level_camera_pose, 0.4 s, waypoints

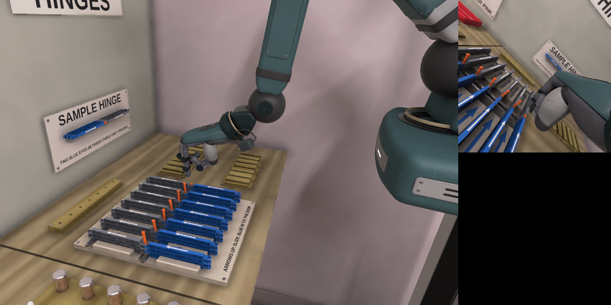R -77 334 625, -24 97 6, -95 -25 21, 0, tips 21 44 80, 17 49 125, 6 43 75. Base. Camera 414, 2 41 91, 100 -4 0
R481584406476597506405475521000t500500500i500500500m500500500 B500500500

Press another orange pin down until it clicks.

R479586402476597505405475518000i500498500
